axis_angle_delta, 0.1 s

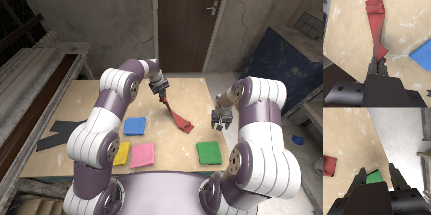R 415 -327 930, -1 -22 -98, -20 -95 22, 60. L 568 -10 1018, 11 -23 -97, -42 87 -26, 7. Base. Head 0 52. Camera 19 -1 1610, 62 0 -79, 0 -100 0

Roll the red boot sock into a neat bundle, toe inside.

right position: 0.0 0.0 2.5
left position: -0.1 0.0 2.5; gripper: 0.7
base: 0.0 0.0 0.0
